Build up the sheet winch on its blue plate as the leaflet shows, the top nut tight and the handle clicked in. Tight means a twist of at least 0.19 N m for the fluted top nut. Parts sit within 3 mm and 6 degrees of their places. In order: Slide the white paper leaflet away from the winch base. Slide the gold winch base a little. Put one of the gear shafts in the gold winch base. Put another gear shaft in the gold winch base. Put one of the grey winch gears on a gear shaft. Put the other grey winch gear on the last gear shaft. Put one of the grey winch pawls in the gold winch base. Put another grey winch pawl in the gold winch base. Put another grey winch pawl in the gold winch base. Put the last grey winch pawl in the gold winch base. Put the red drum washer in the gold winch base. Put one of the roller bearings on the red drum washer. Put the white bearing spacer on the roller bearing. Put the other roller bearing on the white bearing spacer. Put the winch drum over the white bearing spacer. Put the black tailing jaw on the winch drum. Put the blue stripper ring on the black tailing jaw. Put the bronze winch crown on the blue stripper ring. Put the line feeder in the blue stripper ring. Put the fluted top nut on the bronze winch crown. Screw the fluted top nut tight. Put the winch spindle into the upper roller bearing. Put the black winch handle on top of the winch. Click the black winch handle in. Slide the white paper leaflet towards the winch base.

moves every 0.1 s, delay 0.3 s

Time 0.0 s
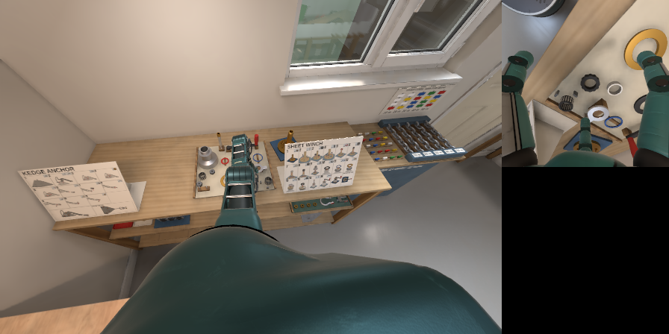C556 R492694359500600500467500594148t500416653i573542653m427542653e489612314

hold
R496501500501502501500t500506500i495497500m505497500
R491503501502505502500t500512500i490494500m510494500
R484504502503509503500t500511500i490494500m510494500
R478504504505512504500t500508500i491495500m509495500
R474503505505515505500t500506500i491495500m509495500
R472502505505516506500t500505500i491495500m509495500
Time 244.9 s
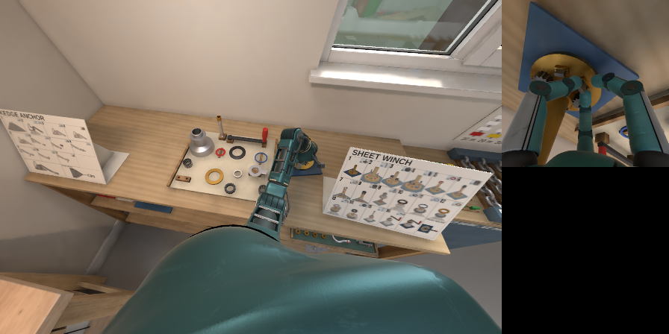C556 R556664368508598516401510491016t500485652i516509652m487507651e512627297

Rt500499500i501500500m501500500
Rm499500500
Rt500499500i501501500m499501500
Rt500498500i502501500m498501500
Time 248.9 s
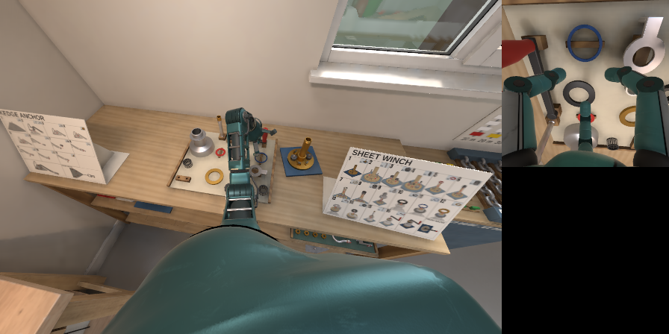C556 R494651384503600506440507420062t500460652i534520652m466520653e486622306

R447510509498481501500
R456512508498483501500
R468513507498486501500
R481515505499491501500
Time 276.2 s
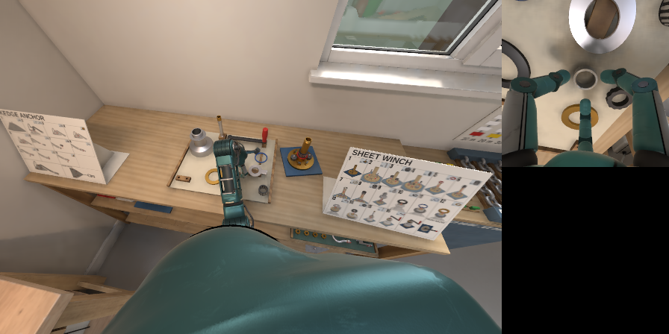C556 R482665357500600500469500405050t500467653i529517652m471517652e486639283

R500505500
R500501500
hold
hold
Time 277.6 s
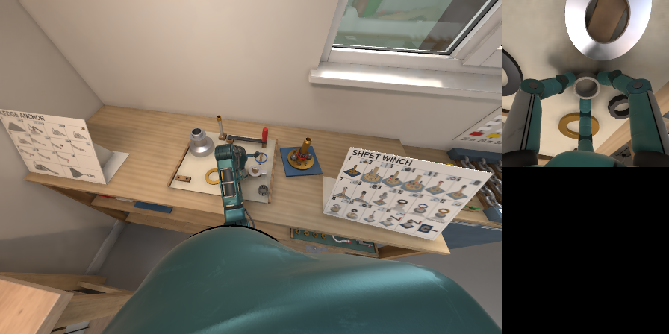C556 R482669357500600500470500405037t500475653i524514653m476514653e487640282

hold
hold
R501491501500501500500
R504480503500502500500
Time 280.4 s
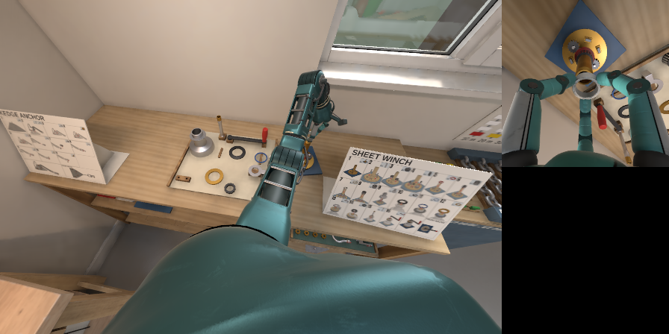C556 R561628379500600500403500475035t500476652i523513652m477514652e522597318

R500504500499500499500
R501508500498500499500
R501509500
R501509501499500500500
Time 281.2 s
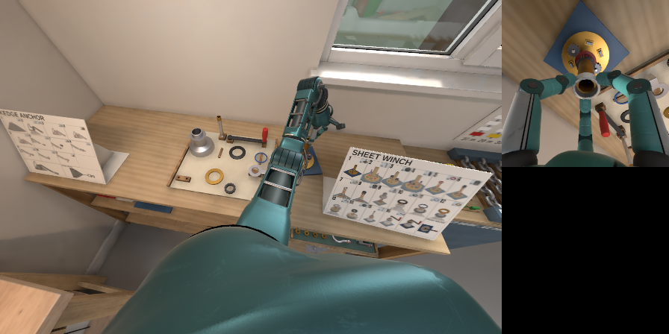C556 R562634379501600498403500476035t500476652i523513652m477514652e521597318

R500519499
R500519500
R500520500
R500520500
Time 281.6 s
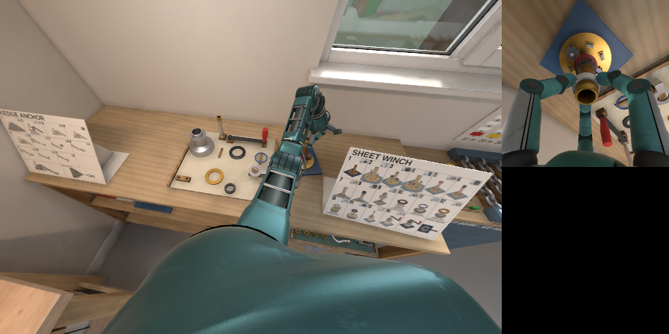C556 R562641379501600498403500476035t500476652i523513652m477514652e521600316

R500518500
R500515500
R500509500
hold
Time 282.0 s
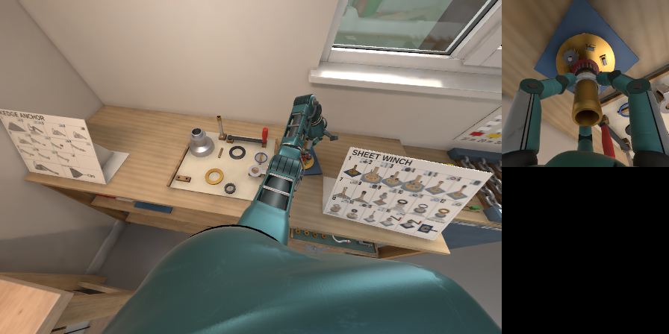C556 R562649379501600498403500476035t500476652i523513652m477514652e521602315

hold
hold
Rt500504499i495497498m505497498
Rt500501500i499500500m501500500
Rt500499500i501500500m499500500
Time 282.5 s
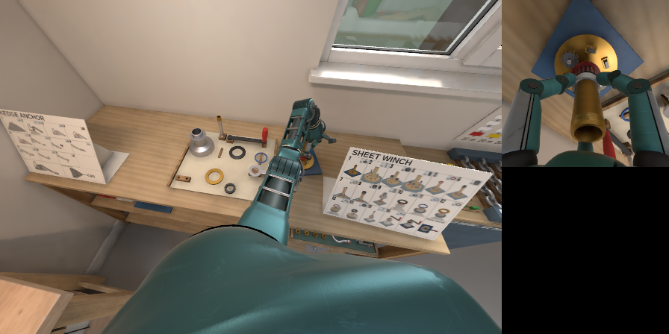C556 R562651379501600498403500476035t500476652i523513652m477514652e520603315

Rt500499500i501501500m499501500
Rt500498500i502501500m498501500
Rt500497500i502501500m498501500
Rt500492500i505503500m495503500
Ri504502500m496502500
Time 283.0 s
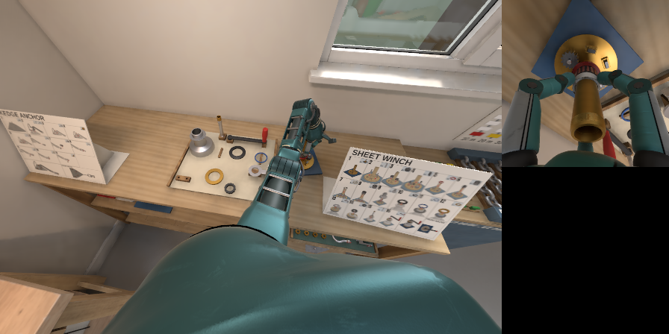C556 R562651379501600498403500476039t500474653i525514653m475515652e520603315

Rm498501500
hold
hold
hold
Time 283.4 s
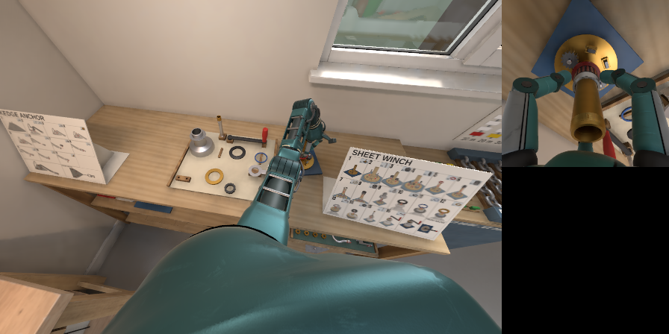C556 R562651379501600498403500476050t500466653i529517653m471517652e520603315

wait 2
R500494499
R499485500
R500472500
R500462500
R499458499
R498463497499499500500
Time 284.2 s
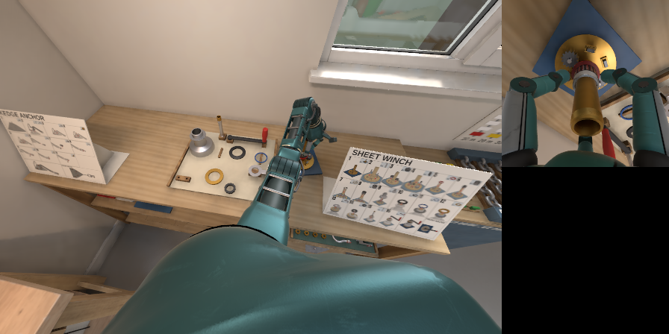C556 R562647379501600499403500476051t500466653i529517653m471517652e521602316

R492469492498497499500
R484474483497494498500
R475483475497492497500
R467494470497490498500
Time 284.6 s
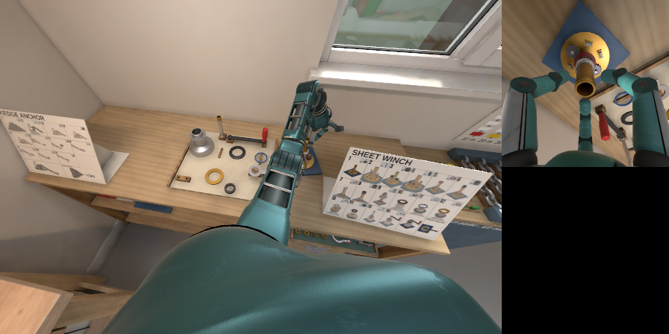C556 R561632378501600498403500475051t500466653i529517653m471517652e521598318

R461506467498488499500
R459517467499487500500
R459525467499487501500
R461529467500487502500
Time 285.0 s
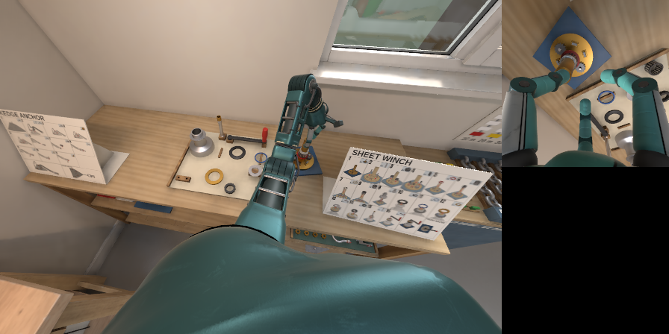C556 R550626368505600496407503463051t500466653i529517653m471517652e514610313

R462532468500487502500
R463534469500487502500
R464535469500487502500
R465535469501487502500
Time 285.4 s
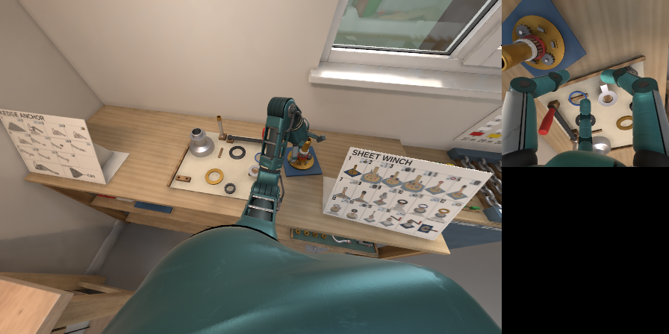C556 R534636355505600498415503447051t500466653i529517653m471517652e505627300

R468533471501489503500
R473529474500491503500
R480524480500493502500
R488521487500495502500
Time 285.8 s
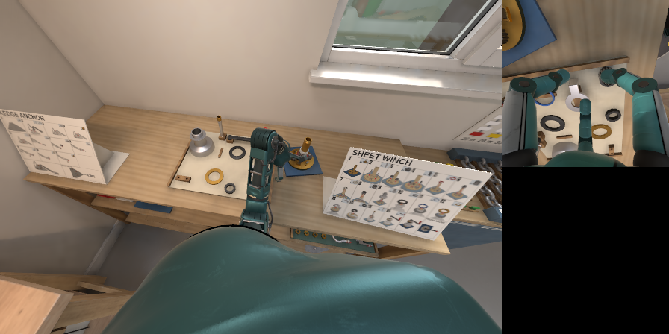C556 R519650342503600499427502432051t500466653i529517653m471517652e498640281

R494515494
R498508498
hold
hold
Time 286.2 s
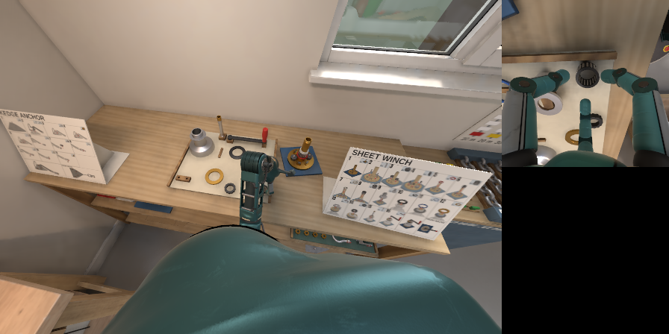C556 R512659335500600500433500426051t500466653i529517653m471517652e495644271

hold
R500506500
R500512501
R500515501
R500514500
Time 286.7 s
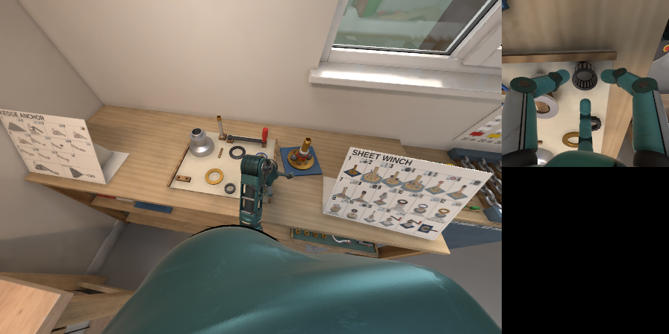C556 R511661335500600500433500426051t500466653i529517653m471517652e495644270

R500509500
hold
hold
hold
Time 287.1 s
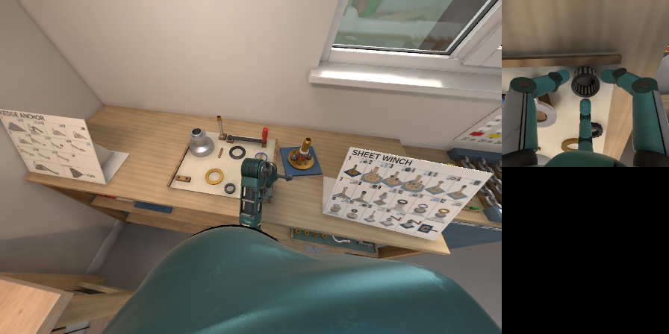C556 R511666335500600500433500426051t500466653i529517653m471517652e495645267

Rt500506500i495497500m504498500
hold
Rt500506500i495497500m504498500
Rt500506500i495497500m504498500
Rt500506500i495497500m504498500
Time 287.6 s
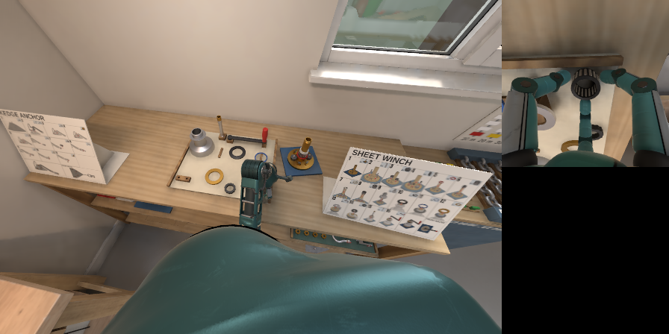C556 R511667335500600500433500426044t500470653i526515653m473516652e495645267

Rt500502499i498499499m501500500
Rt500505498i494497497m505497498
Rt500508496i490494495m510495496
Rt500510496i488493495m512493495
hold
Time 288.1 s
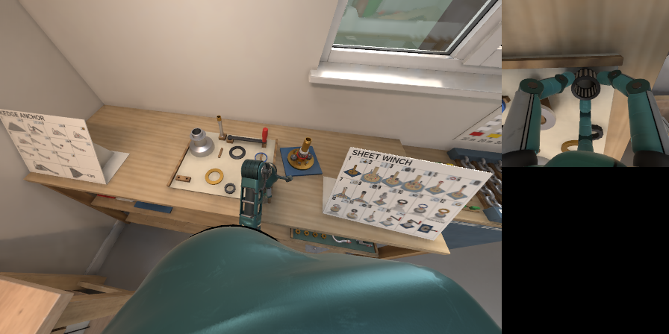C556 R511667335500600500433500426039t500473653i524514653m475515653e495645267

hold
hold
R501490501
R504480504500501500500
R512471513499505500500
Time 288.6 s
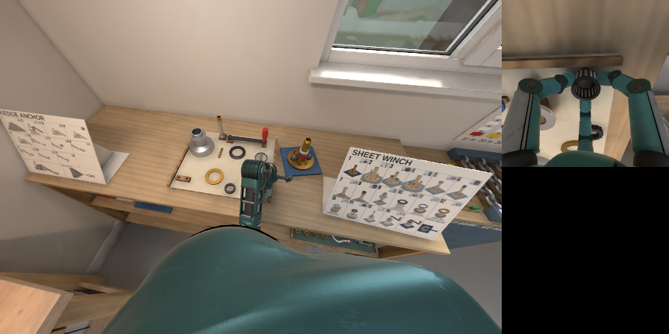C556 R511667335500600500433500426037t500474652i523513652m476514652e495645267

R520469522498510499500
R526466530498513499500
R530466533498515500500
R532465534498515500500
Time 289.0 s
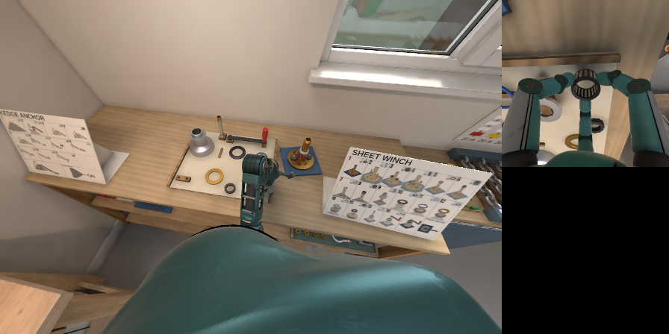C556 R515658338500600499430499429037t500474652i523513652m476514652e497641278

R533466534499515500500
R534466534500515500500
R535467533500515499500
R536467532500515499500
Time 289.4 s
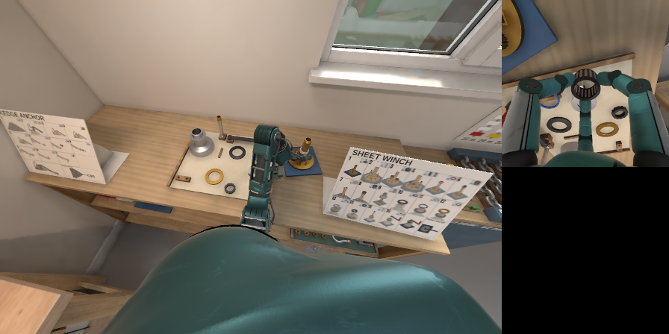C556 R527644351500600496417497445037t500474652i523513652m476514652e504629298

R537468531501514499500
R539470530502514498500
R539475528502515498500
R535485525503514499500
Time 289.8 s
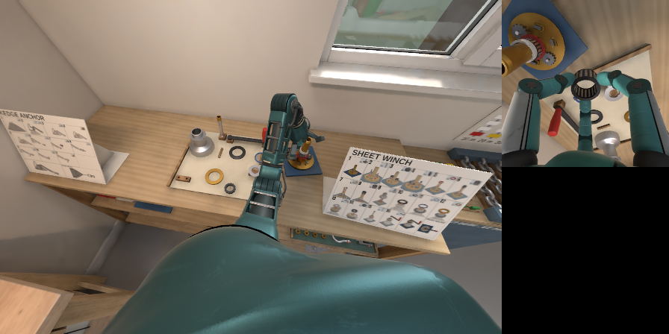C556 R542631365499600495407497464037t500474652i523513652m476514652e513611313

R529497521504511499500
R519508515503507499500
R510513509502504499500
R503510504
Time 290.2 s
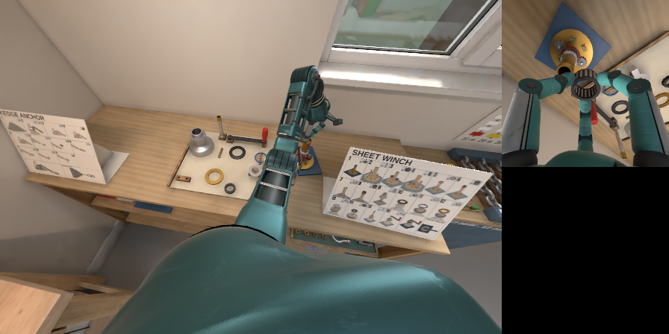C556 R557623376499600498401499483037t500474652i523513652m476514652e520594320

hold
R500500500501500500500
hold
R500501499
